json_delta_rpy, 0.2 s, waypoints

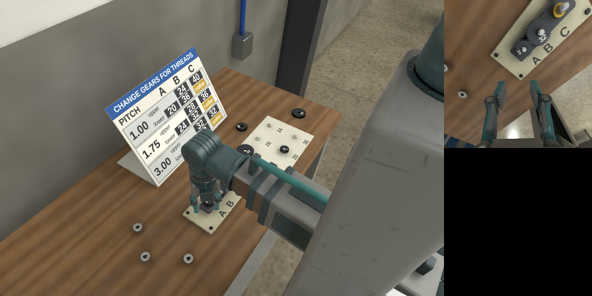R 72 500 106, 1 0 -100, 71 -71 1, 43. Camera -281 200 833, 56 39 -73, 58 -82 1

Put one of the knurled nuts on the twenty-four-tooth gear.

{"arm": {"position": {"x": -68.6, "y": -13.9, "z": -8.1}, "rotation": {"roll": 0.0, "pitch": 0.6, "yaw": 22.0}}}
